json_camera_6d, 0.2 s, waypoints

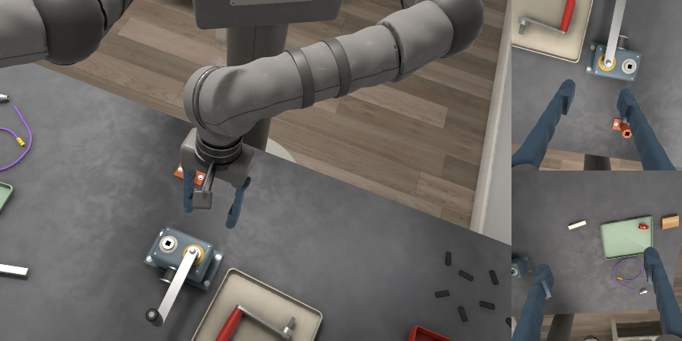R -530 6 567, -8 47 88, -96 -28 7, 124. L -75 66 744, -14 62 77, -94 -34 10, 60. Camera 1722, 7 -47 -88
{"right": {"position": [-0.530, 0.006, 0.567], "rotation": [-0.282, 0.836, -0.470, -0.956, -0.284, 0.068], "gripper": 0.124}, "left": {"position": [-0.075, 0.066, 0.744], "rotation": [-0.325, 0.710, -0.625, -0.936, -0.337, 0.104], "gripper": 0.060}}

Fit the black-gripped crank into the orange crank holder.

{"right": {"position": [-0.530, 0.007, 0.567], "rotation": [-0.282, 0.836, -0.470, -0.956, -0.284, 0.068], "gripper": 0.124}, "left": {"position": [-0.111, 0.126, 0.759], "rotation": [-0.331, 0.665, -0.670, -0.929, -0.354, 0.107], "gripper": 0.060}}
